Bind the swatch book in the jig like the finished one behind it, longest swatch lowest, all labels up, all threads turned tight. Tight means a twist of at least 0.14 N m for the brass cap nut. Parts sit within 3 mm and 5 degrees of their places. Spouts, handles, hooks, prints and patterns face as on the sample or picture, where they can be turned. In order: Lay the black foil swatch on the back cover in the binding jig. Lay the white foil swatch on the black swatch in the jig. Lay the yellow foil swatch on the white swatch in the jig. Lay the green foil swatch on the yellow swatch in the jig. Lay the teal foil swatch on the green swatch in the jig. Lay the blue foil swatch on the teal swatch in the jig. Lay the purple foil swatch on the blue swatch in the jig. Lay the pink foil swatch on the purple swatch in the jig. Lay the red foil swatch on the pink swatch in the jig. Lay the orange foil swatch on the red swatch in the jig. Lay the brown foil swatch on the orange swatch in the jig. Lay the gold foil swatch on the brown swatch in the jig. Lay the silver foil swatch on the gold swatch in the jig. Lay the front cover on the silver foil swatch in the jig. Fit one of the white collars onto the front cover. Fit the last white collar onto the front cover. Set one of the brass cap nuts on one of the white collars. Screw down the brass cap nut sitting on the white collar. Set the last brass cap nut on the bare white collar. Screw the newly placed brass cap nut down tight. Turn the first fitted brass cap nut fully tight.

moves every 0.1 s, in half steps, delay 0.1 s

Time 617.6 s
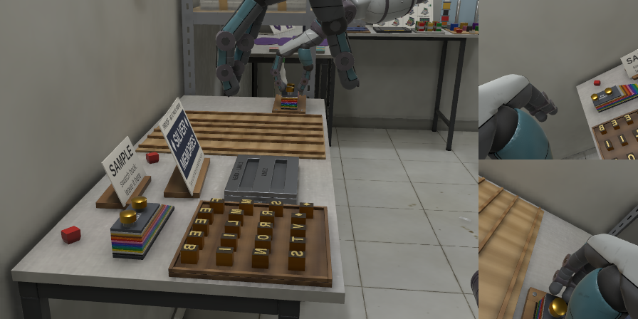C519 R538580644500600500406500534034t521531653i534585655m509586655e668503678 L513527409500600500600500505119t522514652i530370654m506370654e628484336

R508426498t500495500i500505500m500505500
R517414496t500492500i500508500m500508500
R528414495t501490500i500510500m500510500
R534424496t501490500i500509500m500509500
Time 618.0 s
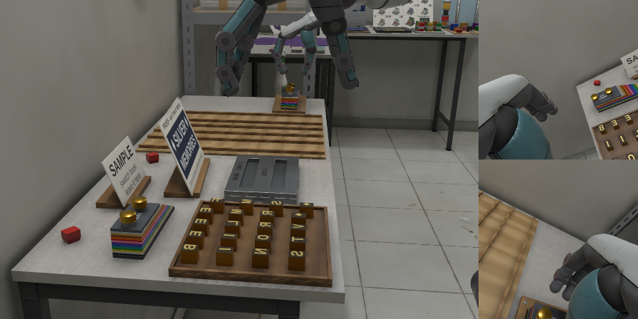C519 R540565644500600500406500534043t521526653i534590655m509590655e672498678 L513527409500600500600500505119t522514652i530370654m506370654e628484336

R532442496
R526460498
R514478499t500499500
hold
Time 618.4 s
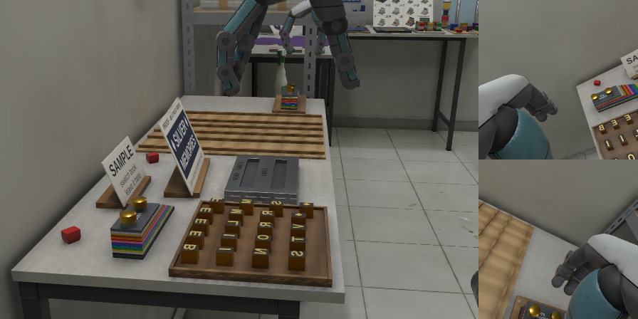C519 R546552643500600500406500534061t522517653i534599655m509599655e678489677 L513527409500600500600500505119t522514652i530370654m506370654e628484336

R500500500
hold
hold
hold
